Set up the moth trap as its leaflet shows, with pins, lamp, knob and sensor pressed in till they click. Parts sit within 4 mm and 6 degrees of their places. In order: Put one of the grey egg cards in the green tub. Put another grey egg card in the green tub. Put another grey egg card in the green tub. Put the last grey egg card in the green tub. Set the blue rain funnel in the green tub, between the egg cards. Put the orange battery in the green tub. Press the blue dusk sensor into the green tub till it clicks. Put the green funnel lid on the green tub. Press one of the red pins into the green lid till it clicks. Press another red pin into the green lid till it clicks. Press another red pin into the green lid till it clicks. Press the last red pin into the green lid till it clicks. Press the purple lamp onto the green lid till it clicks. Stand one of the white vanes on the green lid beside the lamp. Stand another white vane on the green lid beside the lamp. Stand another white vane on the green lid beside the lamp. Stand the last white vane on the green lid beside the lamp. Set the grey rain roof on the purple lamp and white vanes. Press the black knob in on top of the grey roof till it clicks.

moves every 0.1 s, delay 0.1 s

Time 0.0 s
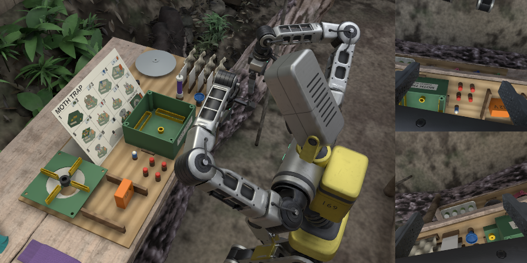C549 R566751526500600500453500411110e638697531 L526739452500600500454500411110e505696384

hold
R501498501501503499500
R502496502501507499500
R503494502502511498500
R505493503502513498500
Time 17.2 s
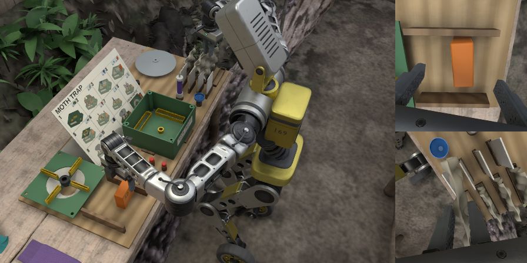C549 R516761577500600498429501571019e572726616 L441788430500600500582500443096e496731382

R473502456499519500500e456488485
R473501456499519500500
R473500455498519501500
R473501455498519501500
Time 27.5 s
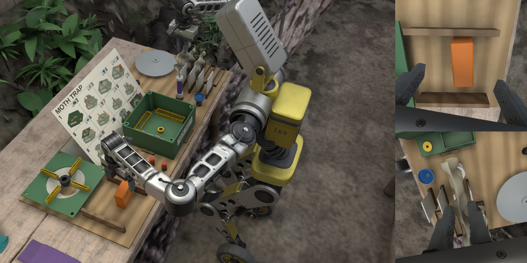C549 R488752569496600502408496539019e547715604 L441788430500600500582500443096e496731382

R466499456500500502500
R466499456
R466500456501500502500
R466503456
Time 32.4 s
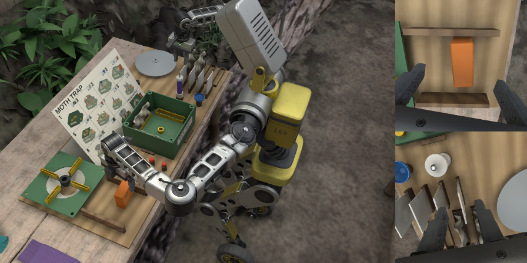C549 R492776589497600501408497539038e562727614 L441788430500600500582500443096e496731382

R527509545499500498500e535505511
R527512545e535505509
R525516543500500499500e529506506
R523522540500500498500
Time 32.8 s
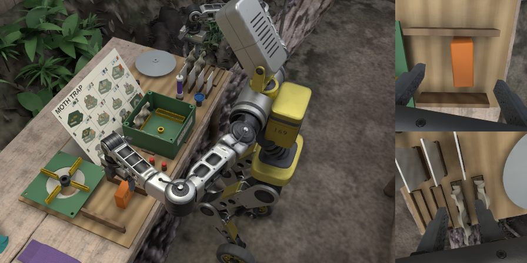C549 R505782609499600500408499538038e577730617 L442788430500600500582500443096e496731382

R518525532
R512525520
R506519509
R502509503
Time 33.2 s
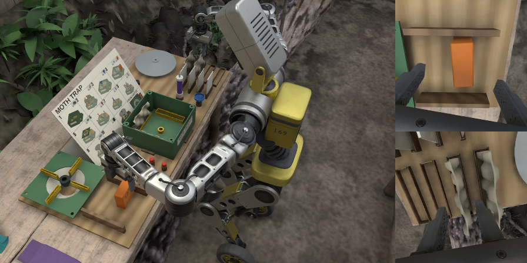C549 R511792618500600500408500538038e583733618 L441788430500600500582500443096e496731382

hold
hold
hold
R499506499
R499512499
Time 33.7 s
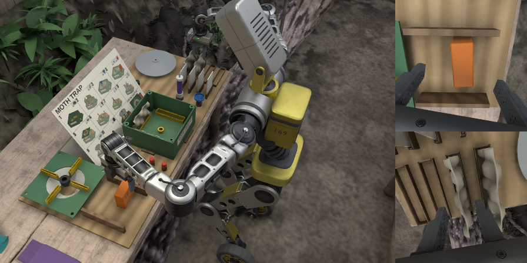C549 R511792618500600500408500538038e583734618 L441788430500600500582500443096e496731382

R500514500
R500512500
R500507500
hold
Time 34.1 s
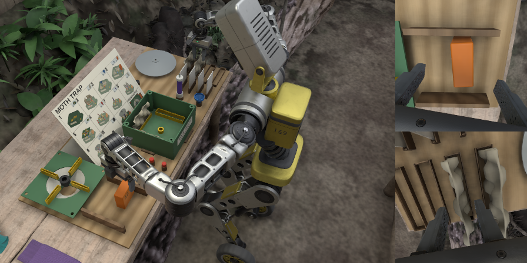C549 R511798618500600500408500538038e582735618 L441788430500600500582500443096e496731382

hold
R500500500500500500476
hold
hold
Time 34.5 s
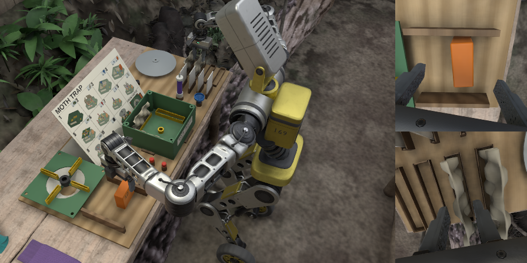C549 R511798618500600500408500538019e582735618 L441788430500600500582500443096e496731382

hold
R500492500
R500477499
R502462498
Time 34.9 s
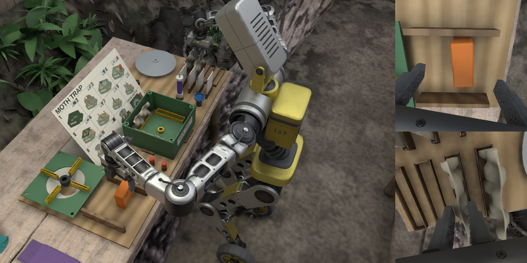C549 R511794618500600500408500538019e583734618 L441788430500600500582500443096e496731382

R504453497
R507450494500502500500
R512450489500504500500
R516454482500508499500e507487499
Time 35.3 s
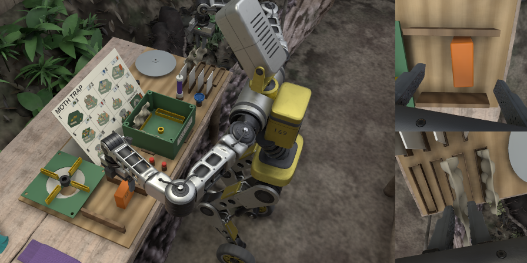C549 R514772615499600500409499541019e585730618 L441788430500600500582500443096e496731382

R519459475500513499500e508488499
R517467470501516499500e505490499
R514475466501518499500
R508482463501518499500
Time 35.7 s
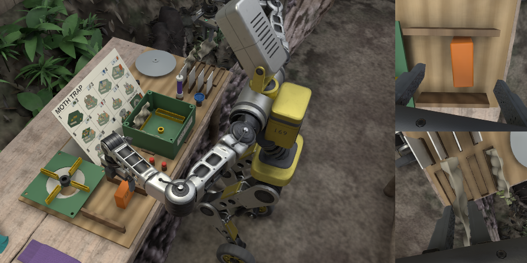C549 R521757602500600502420499561019e587725617 L441788430500600500582500443096e496731382

R503488461501518500500
R497493461500518500500
R492496462500518500500
R488498464501519500500
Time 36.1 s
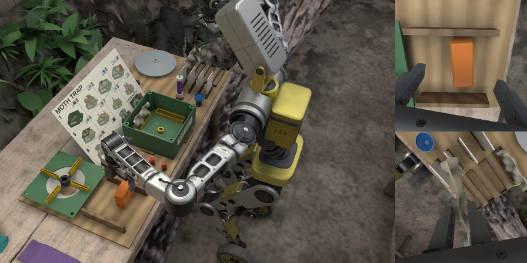C549 R519753586501600503440498580019e579721616 L441788430500600500582500443096e496731382

R486499464501519500500e472484492
R484501465501518500500
R481503467501518501500
R479504468501519501500
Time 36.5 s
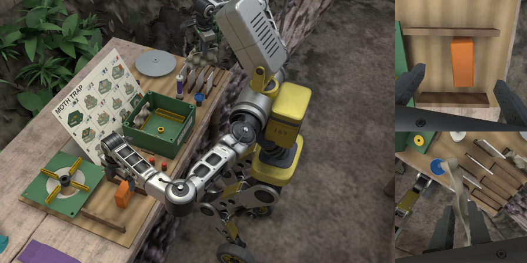C549 R512754571502600505464496593019e566714612 L441788430500600500582500443096e496731382

R479504468501519501500
R478504469501518501500
R477504470501518501500
R476504471501518501500e470489477
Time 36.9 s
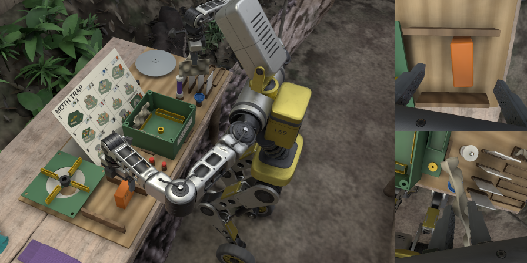C549 R502755557503600506491494599019e551710604 L441788430500600500582500443096e496731382

R475504471501518501500e472489475
R474503471501518502500
R474504472502518502500
R474506473502518501500
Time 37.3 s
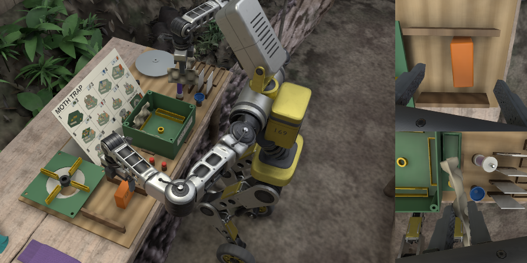C549 R490757545503600508519492598019e538706593 L441788430500600500582500443096e496731382

R474511474501517501500
R477522478501513502500
R482535483501507501500
R488546489500503501500
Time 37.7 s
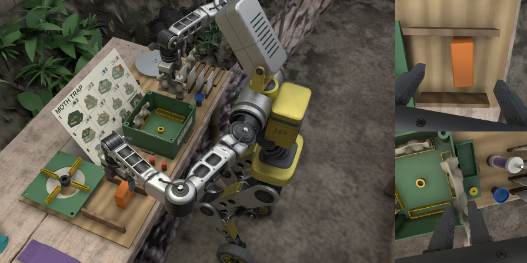C549 R480767536504599509538490592019e527710583 L441788430500600500582500443096e496731382

R494551495
R498547498
R500537499
R500523500
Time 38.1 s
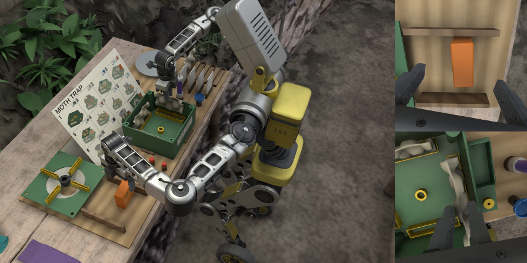C549 R478786534504600509539490592019e524719582 L441788430500600500582500443096e496731382

R500509500
hold
R501500500
hold
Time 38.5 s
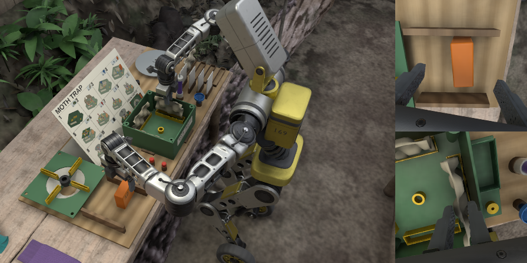C549 R478789534503600509538491592019e523720583 L441788430500600500582500443096e496731382

hold
R500504501
R500509501
R500512500
R500511500
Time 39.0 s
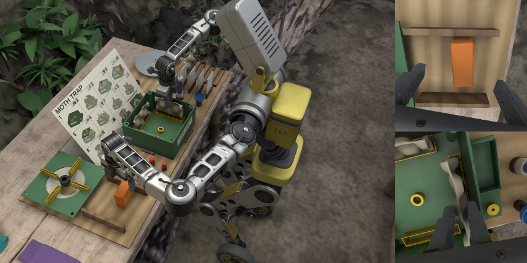C549 R478791535503600509538491592019e523722583 L441788430500600500582500443096e496731382

R500511501
R501512501
R500508500
R500502500
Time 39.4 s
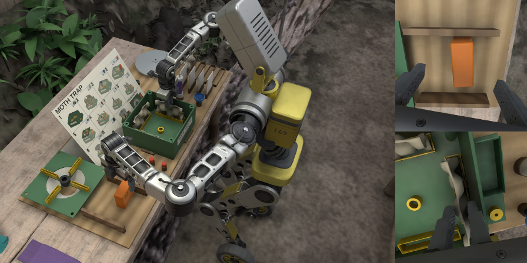C549 R478796535503600509538491592019e523724583 L441788430500600500582500443096e496731382

R500500500
hold
R500500500500500500510
R500500500500500500505
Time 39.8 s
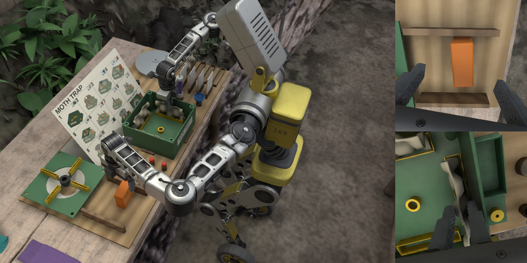C549 R478796534503600509538491592029e523724583 L441788430500600500582500443096e496731382

R500498501 L500500500500498500500
R500486502 L500500500500492500500
R498472503 L500501500500485500500
R496464511500497500500 L501502500500482500500
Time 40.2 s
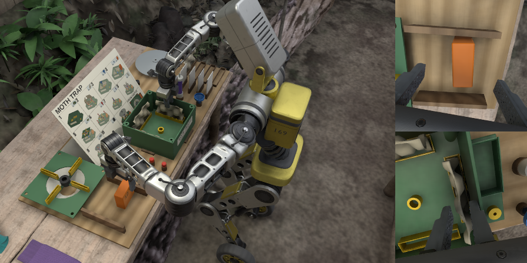C549 R478790535503600509538491592024e523721583 L441788430500600500588500453096e496731382

R494463521500494499500 L501502500500482500500
R493472529499489499500 L500502500500482500500
R492483532499485499500 L500502500500481500500
R493491534499483499500e512497515 L500502500500481500500e500497501
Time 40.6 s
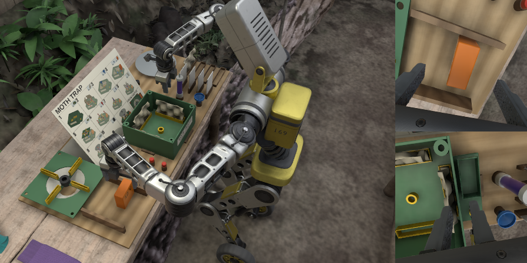C549 R476778547503600508523491597024e529717589 L442789430500600500598500480096e496732382

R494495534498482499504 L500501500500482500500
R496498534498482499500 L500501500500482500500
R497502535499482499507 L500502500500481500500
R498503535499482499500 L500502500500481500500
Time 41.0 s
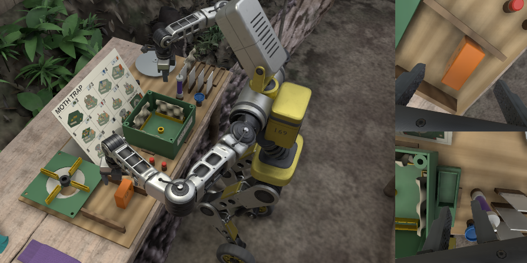C549 R474777562503600506496494600031e535718596 L442790430500600500600500508096e496731382

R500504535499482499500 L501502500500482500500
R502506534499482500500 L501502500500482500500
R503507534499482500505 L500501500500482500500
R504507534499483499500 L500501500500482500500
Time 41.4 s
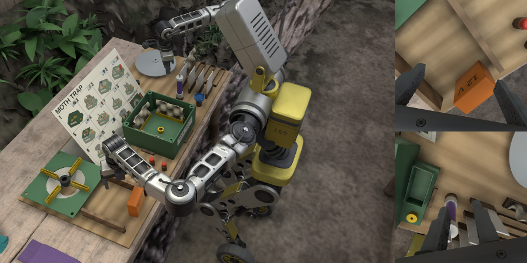C549 R475780577502600505470496595036e541721602 L442791430500600500594500535096e496731382

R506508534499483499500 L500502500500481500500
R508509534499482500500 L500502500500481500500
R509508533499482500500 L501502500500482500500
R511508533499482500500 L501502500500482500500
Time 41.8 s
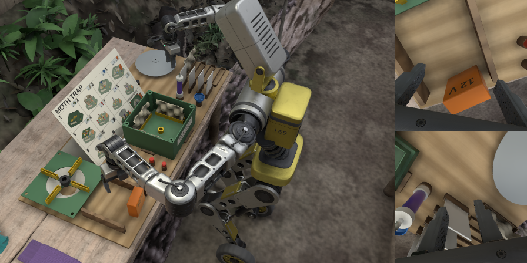C549 R479783592501600503446498584036e548725607 L442791430500600500580500560096e496732382

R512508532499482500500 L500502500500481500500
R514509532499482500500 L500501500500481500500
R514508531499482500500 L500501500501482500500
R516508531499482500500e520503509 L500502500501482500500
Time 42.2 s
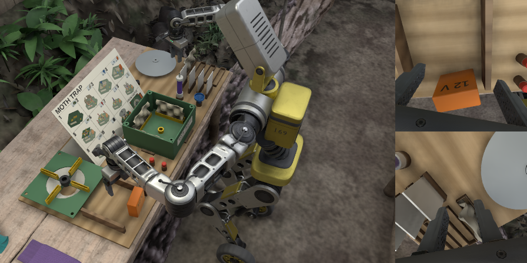C549 R485787606500600502425499566036e557728612 L442792430500600500560500580096e496732382

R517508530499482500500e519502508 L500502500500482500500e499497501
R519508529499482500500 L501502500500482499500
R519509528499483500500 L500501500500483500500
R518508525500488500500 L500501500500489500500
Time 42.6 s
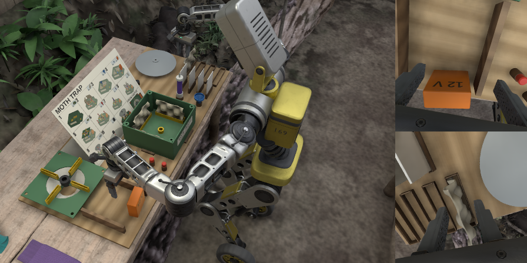C549 R494790618500600500410500544036e566730615 L442793430500600500536500593096e496731382

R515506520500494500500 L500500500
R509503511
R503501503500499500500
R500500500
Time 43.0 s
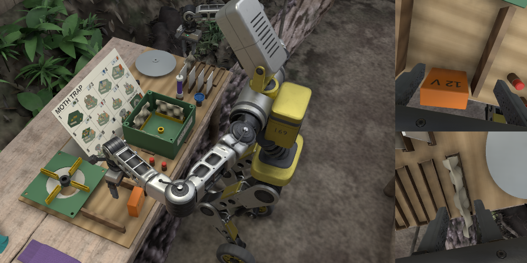C549 R498792624500600500408500538036e570731616 L442793430500600500533500595096e496732382

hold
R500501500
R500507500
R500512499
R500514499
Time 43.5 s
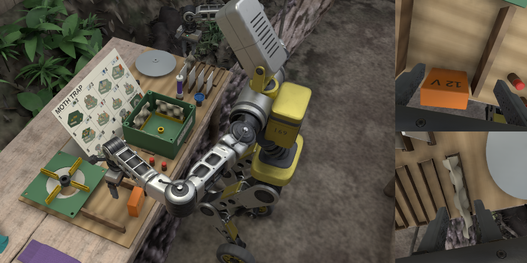C549 R498794623500600500408500538036e569732616 L442793430500600500533500594096e496732382

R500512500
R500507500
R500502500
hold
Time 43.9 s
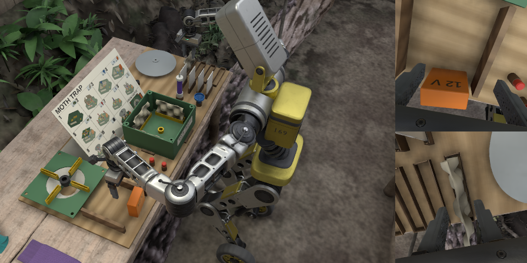C549 R498798623500600500408500538036e569733616 L442793430500600500533500594096e496732382

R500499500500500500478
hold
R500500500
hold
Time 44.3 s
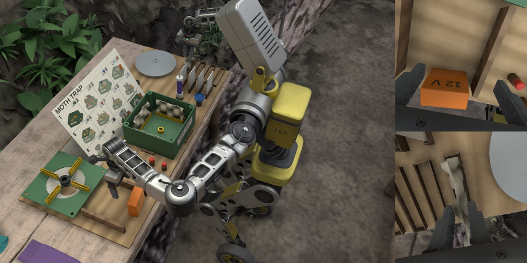C549 R498798623500600500408500538019e569733616 L442793430500600500533500594096e496732382

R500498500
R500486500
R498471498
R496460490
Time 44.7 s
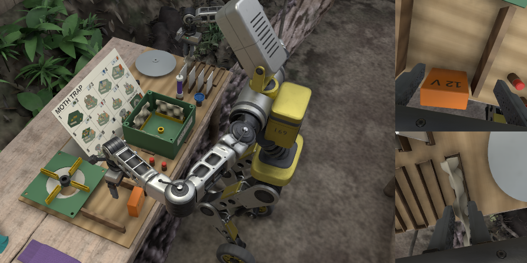C549 R498792623500600500408500538019e570731616 L442793430500600500533500594096e496732382

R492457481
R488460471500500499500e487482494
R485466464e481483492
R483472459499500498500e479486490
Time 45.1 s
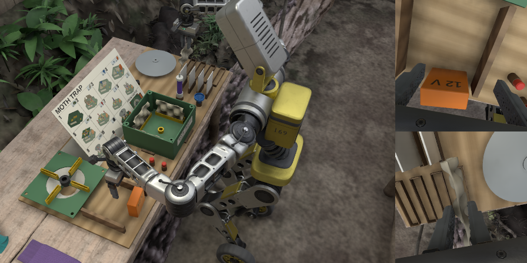C549 R492775612500600500408500539019e564724614 L442793430500600500533500594096e496732382

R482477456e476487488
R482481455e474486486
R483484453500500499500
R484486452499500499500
